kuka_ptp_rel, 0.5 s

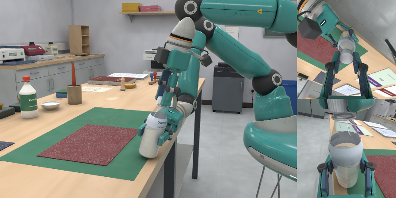R joints 6 43 120 143 57 -22, 632 -107 70, 86 49 -15, 52 -82 25, 51. L joints -32 58 39 -14 78 23, 604 -93 174, 18 -18 -97, 19 97 -15, 29. Torso joints 500. Camera 987 511 334, -48 -85 -22, -87 49 1

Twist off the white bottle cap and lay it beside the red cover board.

R: GRIP(48.1)
L: PTP_REL {A1 -0.02, A2 0.05, A3 -0.21, A4 0.01, A5 0.10, A6 55.52}
L: GRIP(18.0)
